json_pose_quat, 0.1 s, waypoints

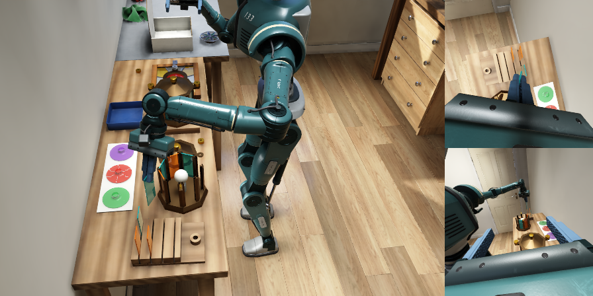R 347 -160 388, 3 100 -7, 100 -2 8, 110. L 442 577 250, 18 38 -91, 91 -41 1, 2. Base. Camera 286 1304 1033, -4 -73 -69, -100 6 0
{"right": {"position": [0.347, -0.160, 0.388], "rotation": [0.456, -0.505, -0.529, -0.507], "gripper": 0.110}, "left": {"position": [0.442, 0.577, 0.250], "rotation": [0.112, -0.820, -0.530, -0.185], "gripper": 0.002}, "base": [0.000, 0.000, 0.000]}

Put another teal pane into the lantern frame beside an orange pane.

{"left": {"position": [0.430, 0.555, 0.258], "rotation": [0.067, -0.920, -0.327, -0.205], "gripper": 0.004}, "base": [0.001, -0.001, 0.000]}
